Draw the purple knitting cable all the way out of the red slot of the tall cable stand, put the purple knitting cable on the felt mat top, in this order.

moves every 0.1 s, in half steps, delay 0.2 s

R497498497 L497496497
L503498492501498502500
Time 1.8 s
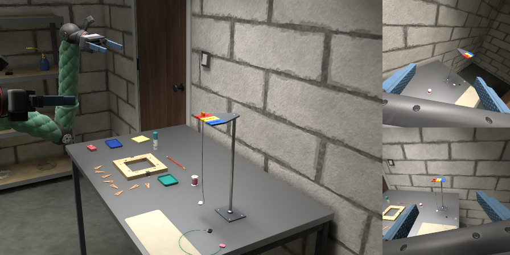C519 R425562479578516560562480424110e334653385 L423559662590524464463498407110e342666702

L512502484500496504500
L527508468499492507500
L542514451499488512500
L557518435500484515500
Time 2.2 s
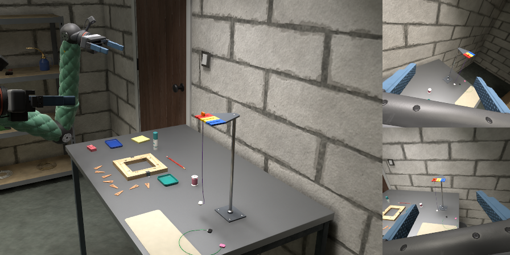C519 R425562479578516560562480424110e334653385 L425560660590526465465497406110e343664703

L565522430500482520500e533436525
L570524425500480520500e547428516
L573526422499478522500e561424508
L566524422500480520500e566426497
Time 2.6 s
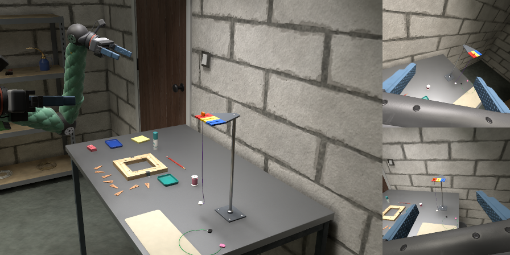C519 R425562479578516560562480424110e334653385 L438565647590537476477493403110e346655707

L562522427499482518500e561420499
L562522429499482518500e573434481
L565522430498480521500
L570526421499480522500
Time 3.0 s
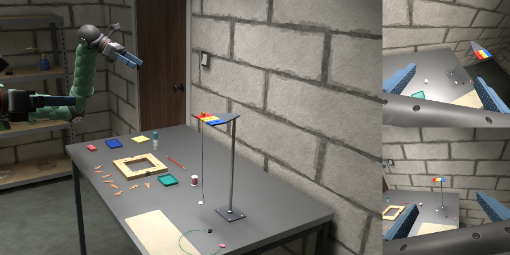C519 R426563479578516560562480424110e334652385 L452571632586549488492491401110e358639709

L571524418498480521500e600470425
L569522419500480520500e583438446
L566520422500480520500e573418457
R493494499 L564522423498480521500e570416451
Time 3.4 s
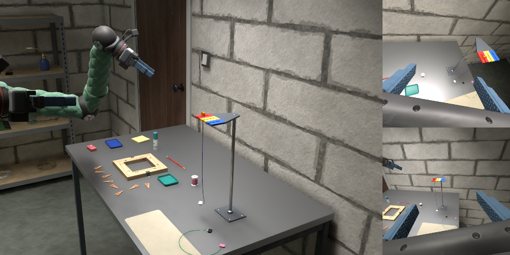C519 R426563479578516560562480424110e335652385 L467577617579562500509489401110e377631697

R494496501 L565524421498480521500e571416442
L568524422498480521500e569418434
L568524422498482521500e565418430
L568524422498482521500e563412424
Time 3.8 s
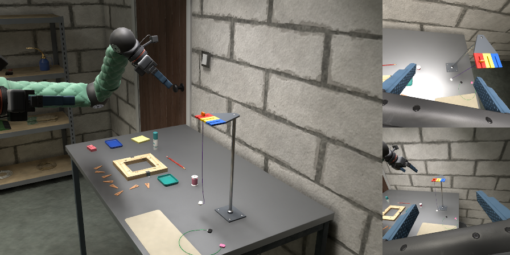C519 R425562479578516560562480424110e335652385 L482582601568573511525492403110e392614688

L566522422498480521500e558414419
L563520424498480521500e559428406
Re502504505 L557518431497482519500e553442407
Re503506507 L548516441498486514500e541460416
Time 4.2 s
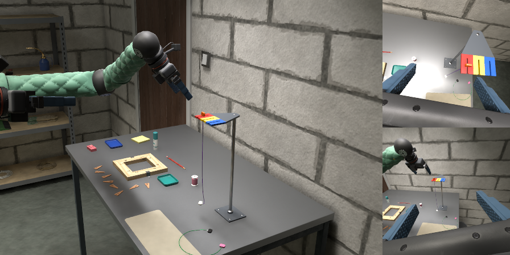C519 R425563478578516560562480424110e335652385 L497588585554582520539496408110e404596674

L536510458498490510500e530462434
L520506476499494507500e519472454
L508500492e510484474
hold
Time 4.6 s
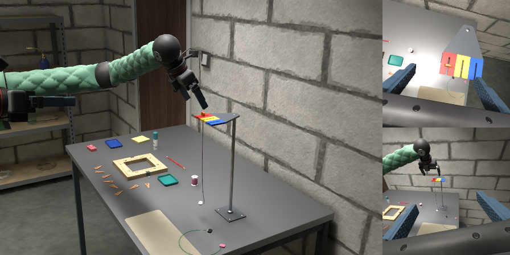C519 R425563478578516560562480424110e335652385 L507592574542587524549501413110e412583658

hold
hold
L496498502
L496498502500500500460
L499500503500500500460
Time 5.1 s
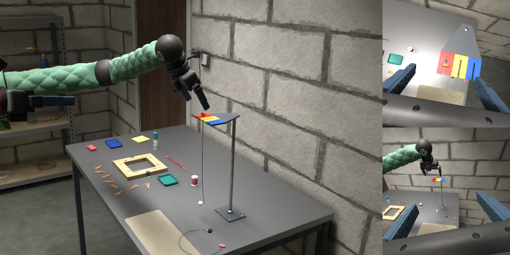C519 R425562478578516560562480424110e335653385 L507592573542587524549500413110e412582657

L504506505500500500460
L508516508499500498460
L514526511497500499464
L515530513
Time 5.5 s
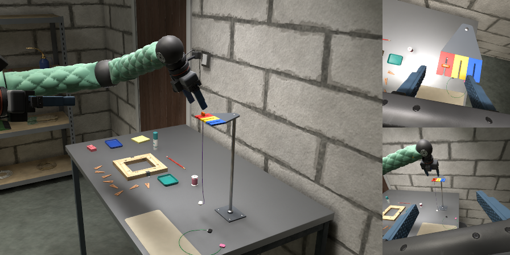C519 R425563478578516560562480424110e335653385 L508593574542587524549501413070e412582658

L515532515
L511524510
L508514508
L502504504
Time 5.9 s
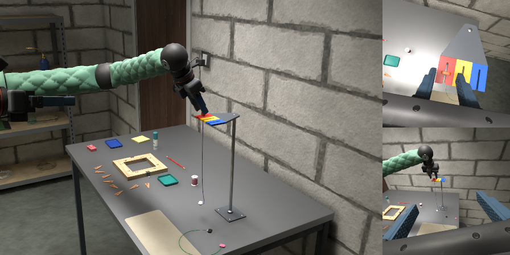C519 R425563478578516560562480424110e335653385 L511600576542588523549500413038e412586659

L498500501
L497498499500500500462
L498498501
hold
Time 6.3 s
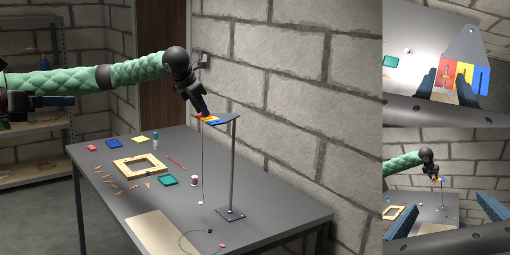C519 R425563478578516560562480424110e335653385 L512601577542588523549500413038e412587659

hold
hold
hold
hold
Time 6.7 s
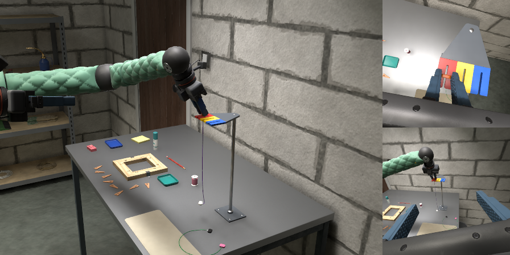C519 R425563478578516560562480424110e335653385 L512601577542588523549500413018e412587659

hold
L496494502
L495494502
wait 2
L490492498
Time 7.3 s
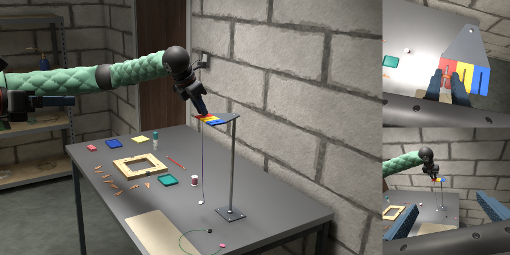C519 R425563478578516560562480424110e335653385 L512601577542588523549500413018e412587659

L484490494502498499500
L472490486
L461494480
L455496476
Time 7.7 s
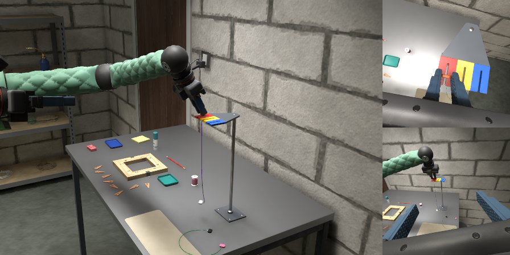C519 R425563478578516560562480424110e335653385 L511600576542587524549500413018e412586659

L453496473
L455498463e510496478
L458502451499500503500e509476476
L469506435e516474458
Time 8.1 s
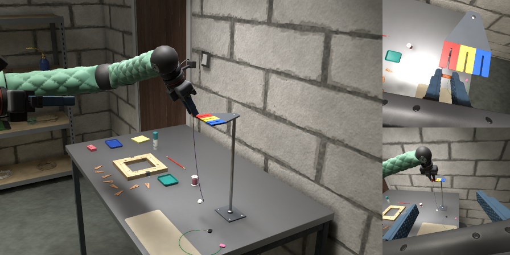C519 R425562478578516560562480424110e335653385 L502600571543587524549500413018e411587659

L479508424499500503500e521474443
L489512415497500503500e527476427
L493510411497500503500e528486420
R496496502 L493512409e526498416
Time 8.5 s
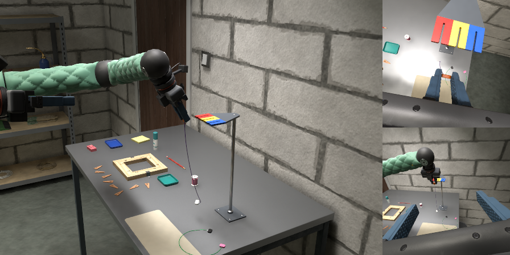C519 R425563478578516560562480424110e335653385 L496602558542588524549500413018e414581653

L491514410499502503500e525508412
L492512414497502503500
L495510410
L495512415498500501500
